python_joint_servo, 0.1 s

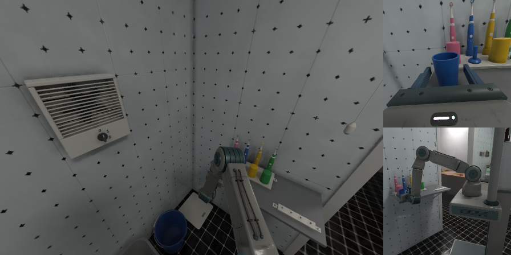R joints -11 64 10 109 40 -90 -12, 676 61 42, 91 -41 0, -41 -91 0, 80. Torso joints 515. Base. Camera 14 164 734, 86 13 -48, 15 -99 0
arm.servo_j([-0.199, 1.110, 0.181, 1.909, 0.696, -1.575, -0.207])
arm.gripper.move(0.080)
torso.move(0.515)
base.move(0.000, 0.000, 0.000)

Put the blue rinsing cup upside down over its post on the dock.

arm.servo_j([-0.198, 1.124, 0.175, 1.900, 0.684, -1.572, -0.201])
arm.gripper.move(0.052)
